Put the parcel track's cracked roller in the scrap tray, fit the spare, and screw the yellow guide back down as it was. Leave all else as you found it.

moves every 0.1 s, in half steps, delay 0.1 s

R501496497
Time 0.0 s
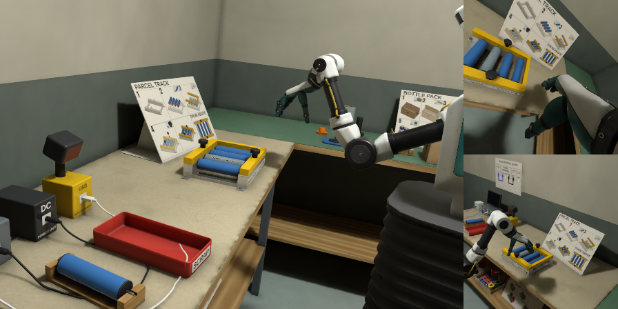C518 R562573592500600500418500557096t515488623i521606624m504606625r487607622l472604602e612586541

R501492497
R501480497e503484501
R503464496e506466499
R502446495501500502500e508448498
R502438495e506442499
R501440497e505442502
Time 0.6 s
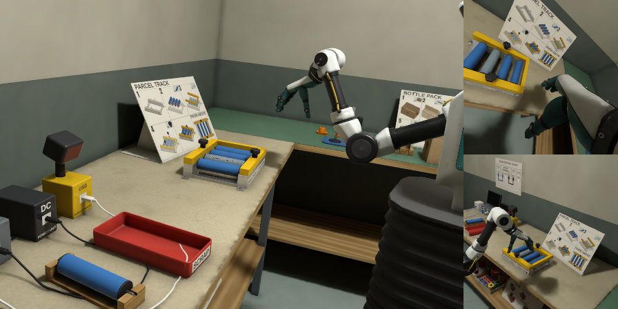C518 R562567591500600500418500557096t515488623i521606624m504606625r487607622l472604602e613580541

R499446498e505444502
R499450498e506448499
R501454497e508452498
R501452497e508450498
R501450497e508448498
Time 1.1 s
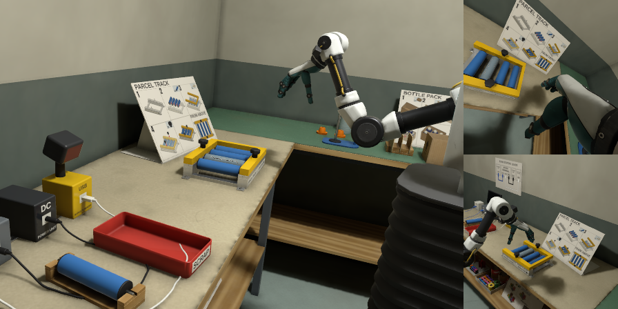C518 R562553591499600500418500557096t515488623i521606624m504606625r487607622l472604602e614565541

R501450497e506446499
R501450497e506448499
R498450496e504450500
R498454496e504452498
R500462496e505458497
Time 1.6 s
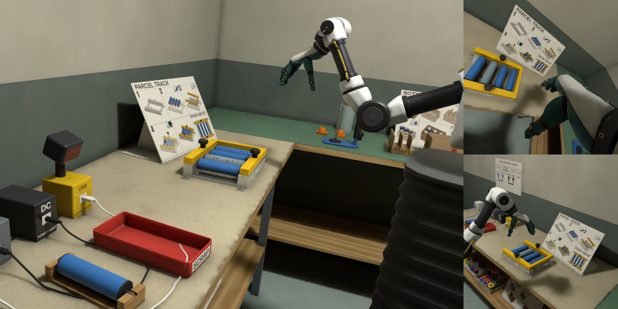C518 R562543592499600500418500557096t515488623i521606624m504606625r487607622l472604602e615555541

R501474497e507468496
hold
hold
hold
hold
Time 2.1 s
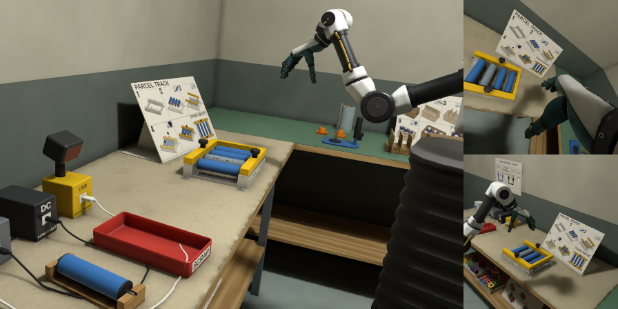C518 R562539592500600500418500557096t515488623i521606624m504606625r487607622l472604602e617549540

hold
hold
B500499504
B501496512
B503492524
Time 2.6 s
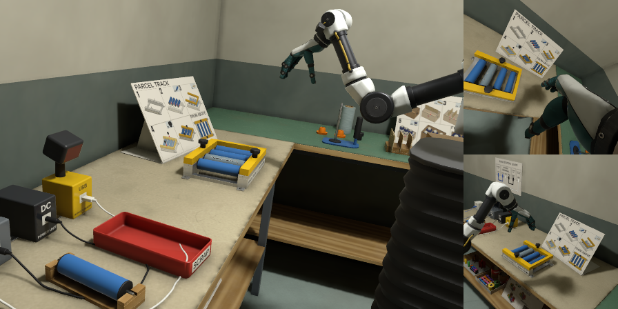C518 R562538591500600500418500557096t515488623i521606624m504606625r487607622l472604602e616549540

B505489536
B507485546
B508482556
B509479565
B510478572
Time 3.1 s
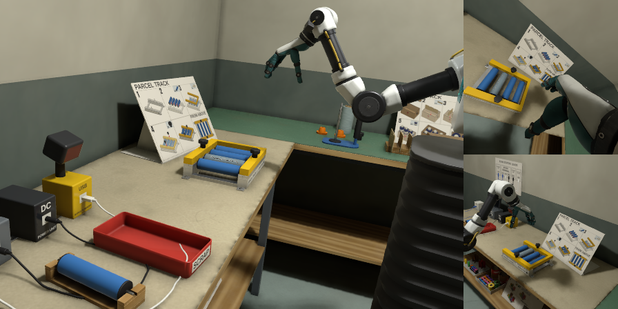C518 R546538582500600500410500543096t515488623i521606624m504606625r487607622l472604602e609549541

B511476577
B511475580
B512474584
B512474583
B511475581
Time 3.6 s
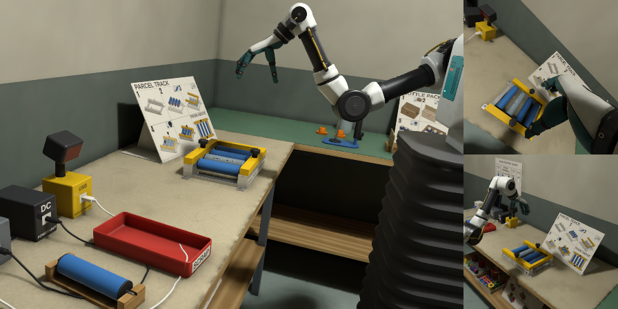C518 R520538557500600500401500513096t515488623i521606624m504606625r487607622l472604602e591549536

B511476578
B510477574
B509479567
B508482559
B507485549
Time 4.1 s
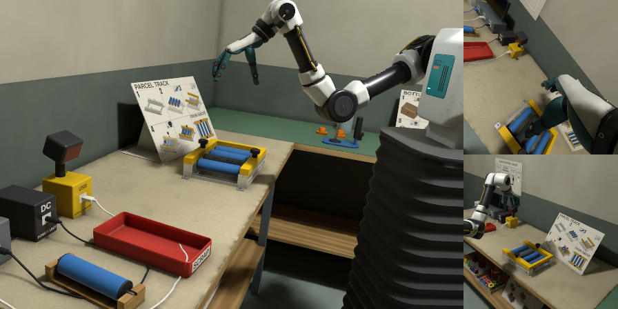C518 R506538534500600500401500490096t515488623i521606624m504606625r487607622l472604602e581549530

B505488539
B503491528
R505496497 B502495515
hold
hold
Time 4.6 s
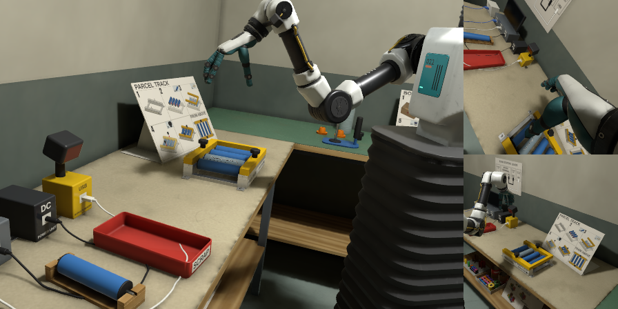C518 R501538522500600500402500479096t515488623i521606624m504606625r487607622l472604602e576549526

R503496496502500499500
hold
hold
hold
R503500501
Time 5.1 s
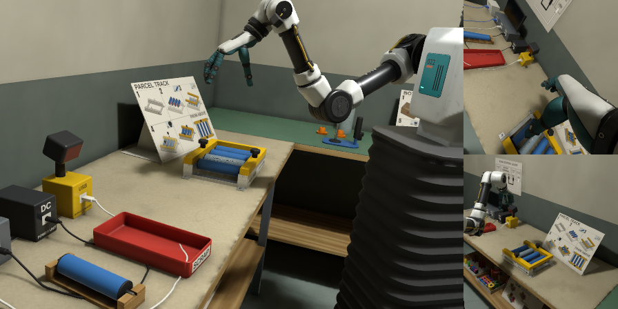C518 R501538522500600500402500479096t515488623i521606624m504606625r487607622l472604602e576548526

R502510508498502501500
R502524521498506501500
R503540539497508499500
R506556554497510499500
R508568566496512500500
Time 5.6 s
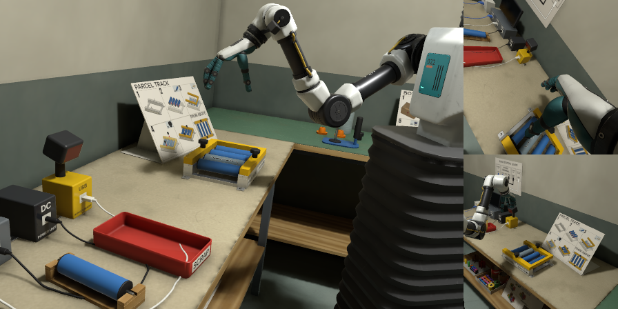C518 R501544527500600499401500483096t515488623i521606624m504606625r487607622l472604602e577552529

R512576575496514502500
R522580584496514502500
R531582588499514503500
R540582588499514503500
R547576584501512502500
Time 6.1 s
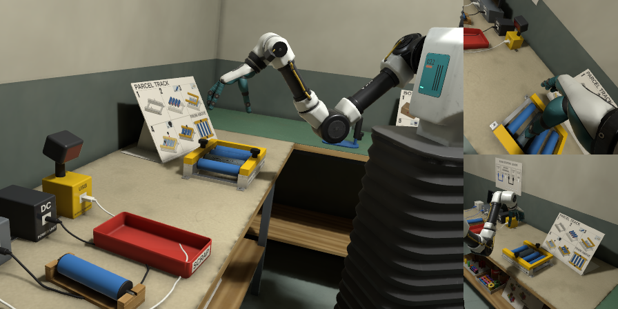C518 R505563546499600496400499494096t515488623i521606624m504606625r487607622l472604602e585568547

R553568578503508501500
R558560571
R561552560503502501500
R562544549503500501500
R560536536504498498500
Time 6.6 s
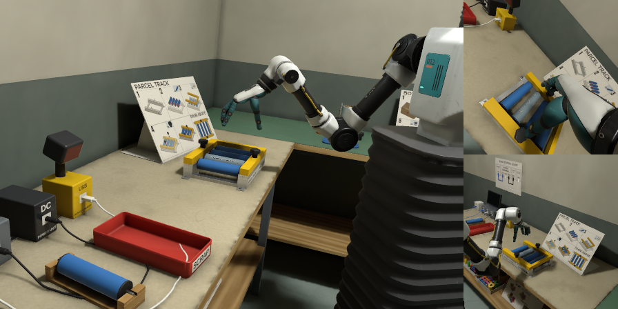C518 R517579564498600498400498499096t515488623i521606624m504606625r487607622l472604602e603580571

R555528527503496496500
R548522518501494497500
R541516512501494497500
R532512506
R522506502501498497500
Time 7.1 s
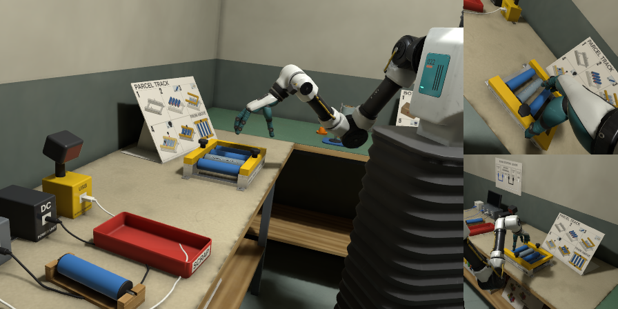C518 R529585570499600500400499495096t515488623i521606624m504606625r487607622l472604602e618580589

R511502499
hold
hold
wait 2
R501496497
R500494496
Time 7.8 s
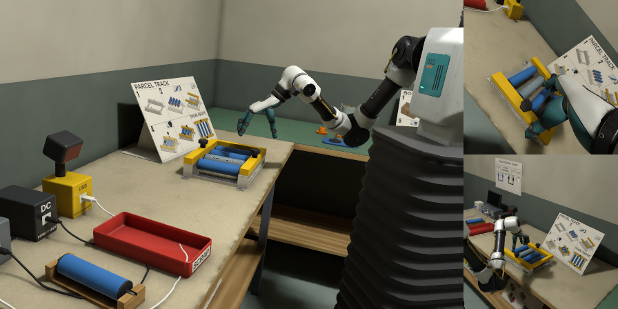C518 R531586571500600500400500495096t515488623i521606624m504606625r487607622l472604602e620580592

hold
hold
hold
R503498496500508500500t500506501i500494501m500493500r500493500l500495503
R503500496500518500500t500512501i500488501m500488500r500488500l500491505
R500502496500528500500i500486501m500488500r500488500
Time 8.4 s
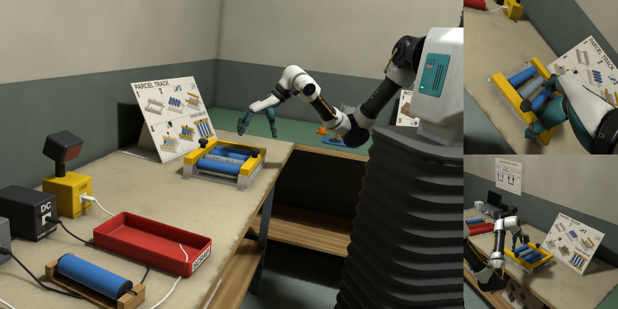C518 R531586571500600500400500496096t515489623i521604625m504605625r487605622l472604603e620580591

R500504496502536499500t500513500i500488500m500488500r500488500l501490504
R500506496502540499500t500512500i500489500m500488500r500488500l501490503
R500506496503542501500t500513500i500489500m500488500r500488500l501491502
R501506497501544502500t500502500i500499500m500497500r500494500
R501506497500544500500t500511500i500496500m500498500r500495500l500495500
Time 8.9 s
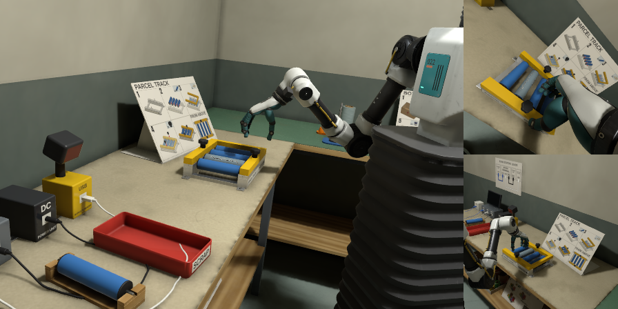C518 R531588570500600500403500524060t515509624i521584626m504585625r488585622l473587609e619585574

R501506497502544499500t500503500i500496500m500495500r500496500l500496500
R501506497502544499500i500496500m500495500l500496500
R500506496502544499500t500499500i500499500m500499500
R501506497500544500500t501514498i500493499m500498499
R501504497500542500500t500499500i500499500m500499500
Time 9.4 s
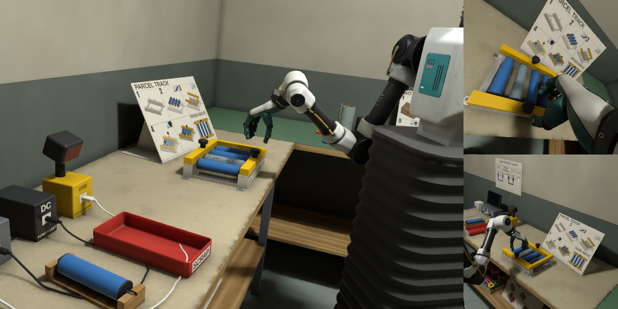C518 R531590570500600500418500557050t515514624i521579626m504580625r488579622l473581609e616587559

R501506497502542499500t500508499i500494499m500495499
R501506497502544499500t499494500i500503500m500499500
R500506496502544499500t500496500i500502500
R501504497500544500500
R501504497500542500500
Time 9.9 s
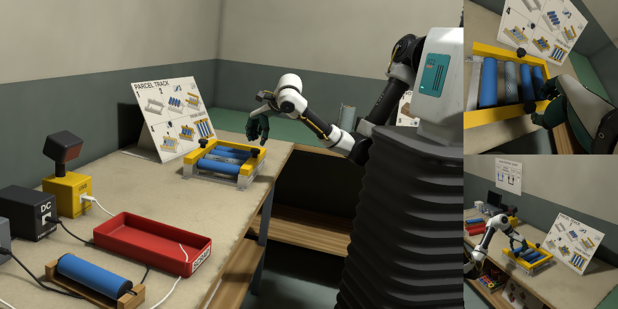C518 R531592570501600500447500585046t515517624i521578625m504578625r488579622l473581609e611585549

R502504499501542502500
R501504497501540502500
R501504497500532500500
R501502497500524500500
hold
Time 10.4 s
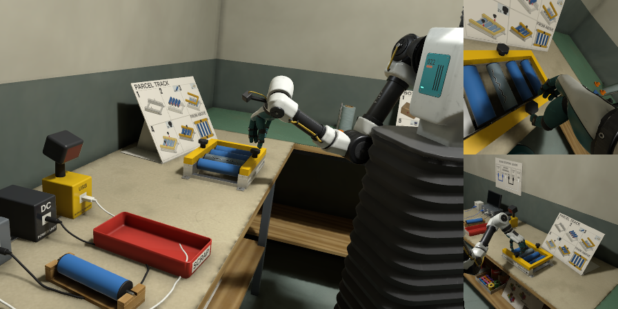C518 R530593569500600500474500596048t515515624i521578625m504578625r488579622l473581609e608583546

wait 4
R504496498
hold
hold
hold
R504500498500494500500t500501500l500499500
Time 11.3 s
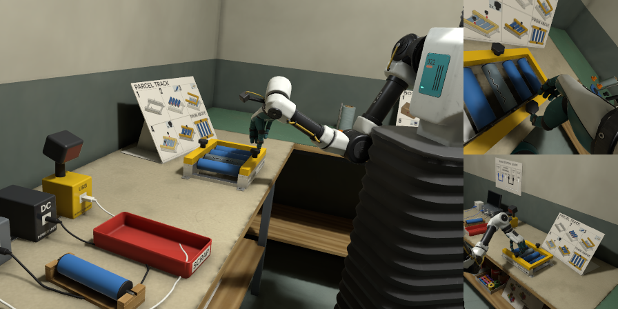C518 R531594569500600500479500598048t515515624i521578625m504578625r488579622l473581609e607582546

R503502496500484500500
R504506495500474500500
R504508495500468500500
R504510495500466500500
R503512496500468500500t500505500i500494500m500495500r500494500l500494500
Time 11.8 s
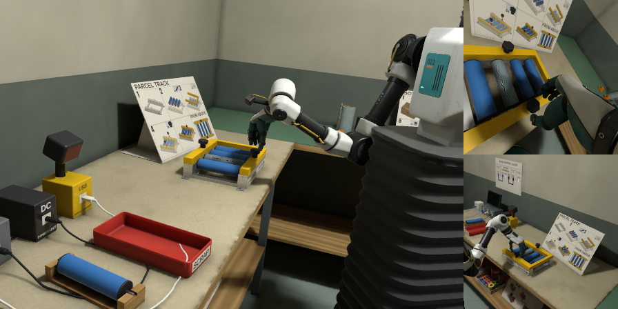C518 R531596569500600500460500591047t515516624i521578625m504578625r488579622l473580609e612585547

R502518495500478500500t500511500i500488500m500489500r500488500l500489500
R503524496t500503500i500499500m500500501r500494500l500495500
R503518496500500500500t501514498i500494499m500497500r500495500l500496500
R503508496500506500500t500502500i500500499m500496500r500497500l500497500
R501498497500502500500i500500501m500495500
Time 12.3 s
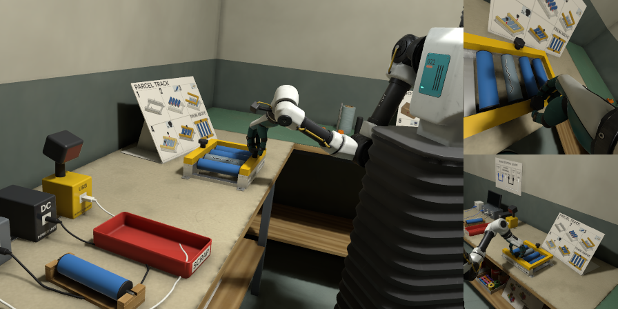C518 R531600569501600500451500587032t515525624i521572625m504573625r488570622l473572609e615586548

R500496500500490500500t500496500i500501500m500495500
R500498500500448500500t501511498i500493499m500499499r500499500
R501498502500408500500t502523494i499487497m500496498l500499500
R503496501501382502500t501516496i500492498m500498498
R501496502501378502500t501519495i500490498m500496499
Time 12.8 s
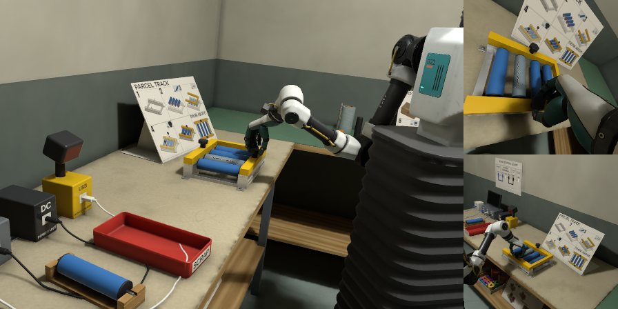C518 R531600569501600500417501556028t516527624i521571625m504568625r488567622l473568609e622588558

R498496501499380503500t501520493i500488497m501495498
R498496501498384501500t501522493i499486497m501494498
R499496498498388501500t501525491i499485496m501494498
R499496498500388500500t501527491i499484496m500493498
R499494498500404500500t501516496i500490498m500496499
